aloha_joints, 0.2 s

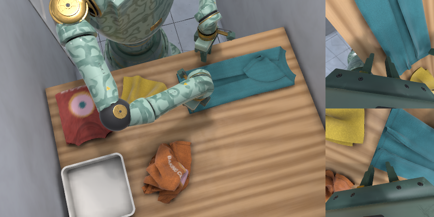R joints 85 26 -105 98 -129 86 44, 442 -95 53, 0 0 -100, -12 99 0, 34. L joints 15 13 -41 126 66 -139 118, 344 73 48, 22 -13 -97, 27 -94 19, 33. Torso joints 342. Base. Camera 608 -418 1302, -18 17 -97, 72 70 -1
[0.256, 0.223, -0.715, 2.201, 1.153, -2.434, 2.066, 0.30, 1.489, 0.449, -1.831, 1.716, -2.248, 1.498, 0.772, 0.31, 0.342, 0.000, 0.000, 0.000]

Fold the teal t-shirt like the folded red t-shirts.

[0.273, 0.202, -0.749, 2.184, 1.147, -2.437, 2.041, 0.30, 1.484, 0.460, -1.823, 1.707, -2.245, 1.500, 0.794, 0.31, 0.342, 0.000, 0.000, 0.000]
